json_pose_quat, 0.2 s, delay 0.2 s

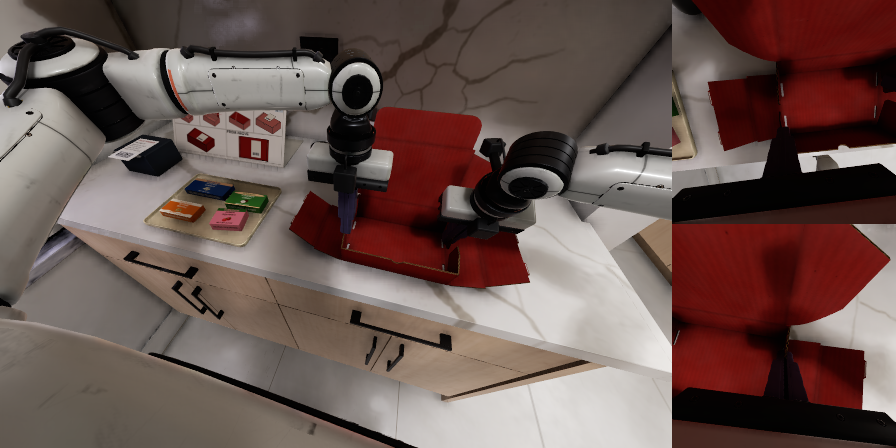R 519 -136 956, 36 2 -93, 4 -100 -1, 2. L 448 86 1001, -1 0 -100, 4 -100 0, 0. Base. Head 16 48. Camera 145 22 1346, 65 19 -74, 28 -96 0
{"right": {"position": [0.519, -0.136, 0.956], "rotation": [0.006, -0.983, -0.017, -0.183], "gripper": 0.002}, "left": {"position": [0.448, 0.086, 1.001], "rotation": [0.001, 1.000, 0.020, -0.004], "gripper": 0.000}, "base": [0.000, 0.000, 0.000], "head": [0.280, 0.834]}

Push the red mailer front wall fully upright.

{"right": {"position": [0.519, -0.134, 0.950], "rotation": [0.007, -0.984, -0.021, -0.175], "gripper": 0.003}, "left": {"position": [0.483, 0.088, 0.991], "rotation": [0.000, 1.000, 0.020, 0.000]}}
